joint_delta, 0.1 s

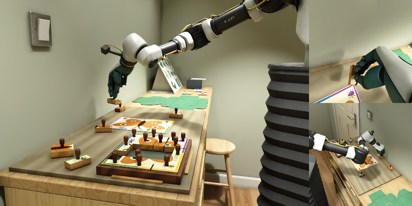R joints -15 69 94 29 -88 119, 316 -669 112, 9 -8 -99, -29 -96 5, 3, tips 15 37 124, 24 53 125, 6 56 125, -10 42 56, -22 41 51. Torso joints 436. Base. Camera 970 163 277, -72 -67 -19, -68 73 1

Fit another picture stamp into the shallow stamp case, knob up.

R501500499501500500498t501509497i499496499m500495498r500501500l500500500
